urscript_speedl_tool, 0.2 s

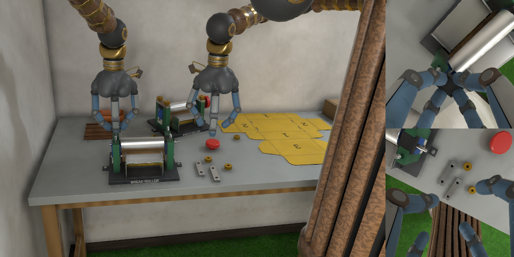R 88 406 950, 1 100 0, 100 -1 -6, 54, tips 0 -37 179, 68 0 179, 0 37 179, -67 0 179. L -213 436 950, 0 100 1, 98 0 20, 22, tips 0 20 179, 19 0 179, 0 -21 179, -19 0 179. Base. Camera 594, 3 41 91, 100 -6 0

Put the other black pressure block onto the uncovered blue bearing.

speedl(in_tool([0.000, 0.000, 0.000, 0.00, 0.00, 0.00]), a=5) # right
rq_move(184) # right
set_thumb([0.000, 0.000, 0.000]) # right
set_index([0.000, 0.000, 0.000]) # right
set_middle([0.000, 0.000, 0.000]) # right
set_ring([0.000, 0.000, 0.000]) # right
speedl(in_tool([0.000, 0.005, 0.006, 0.00, 0.00, 0.00]), a=5) # left
rq_move(246) # left
set_thumb([0.000, 0.000, 0.000]) # left
set_index([0.000, 0.000, 0.000]) # left
set_middle([0.000, 0.000, 0.000]) # left
set_ring([0.000, 0.000, 0.000]) # left
set_base([0.000, 0.000, 0.00])
